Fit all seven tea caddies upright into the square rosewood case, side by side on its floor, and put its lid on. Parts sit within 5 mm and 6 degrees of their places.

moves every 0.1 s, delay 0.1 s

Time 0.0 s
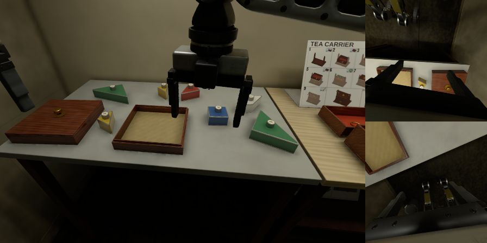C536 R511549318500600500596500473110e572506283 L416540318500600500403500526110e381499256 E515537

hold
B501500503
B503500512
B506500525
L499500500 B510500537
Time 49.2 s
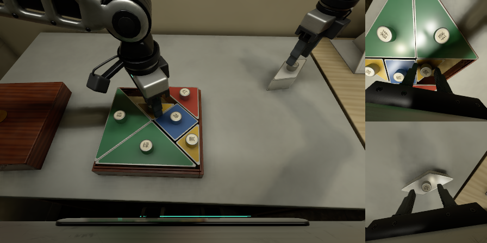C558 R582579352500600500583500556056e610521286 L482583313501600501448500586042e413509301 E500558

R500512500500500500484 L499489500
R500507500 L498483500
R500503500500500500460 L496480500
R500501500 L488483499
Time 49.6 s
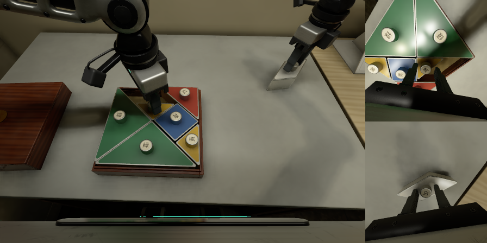C558 R582585352500600500583500556040e610523286 L481579313501600501448500586042e412507300 E500558

L476490499500500500514
L463495498
R500499500 L452499497499499501500e459503471
R500495500 L444500497e455506463
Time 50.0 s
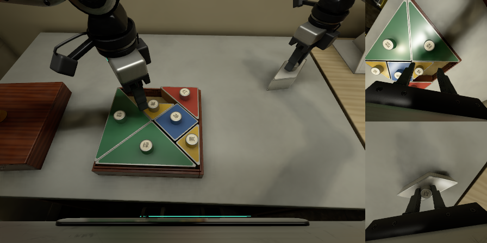C558 R582585352500600501583499556027e610523286 L474573312501600501448500586056e402506294 E500558

R499488499 L441500497500499500500e457509457
R495477499500501500500 L439500496
R489469498500502500500e499486499 L439500496500499501500
R478466495500505500500e496483502 L438500497
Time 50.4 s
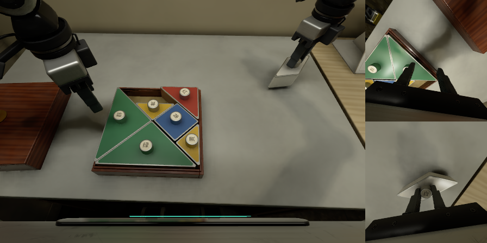C558 R581580352500600500583500556027e610521286 L446573311502600501447500585056e383510275 E500558

R468467491500508500500e493484505 L438500497500499501500
R457470489500511500500e489487509 L438500497500499501500
R449475487500513500500e485487512 L439500497500499501500
R444485486500514500500e481489515 L439500497500499501500
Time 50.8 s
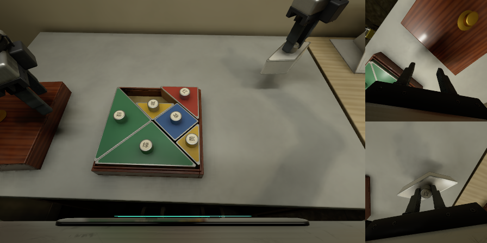C558 R568566348500600501589499546027e607515288 L420573309501600501446500584056e372518254 E500558

R443493486500515501500e478493517 L440500497
R443498485499515501500e475494518 L447500498500499501500
R444499485500515500500e472493518 L457500498
R444500486500515500500e468493518 L470500499
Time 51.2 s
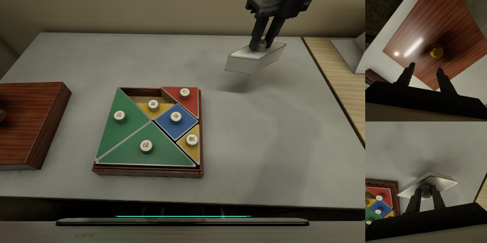C558 R546562343500600501596500528027e598511295 L397573308501600500445500584056e370525240 E500558

R443500486500515501500e464494518 L482500499500499501500
R443499486500515501500e463495516 L492499501
R443499485500514501500e459495515 L497499501
R443500485500514500500e455496513
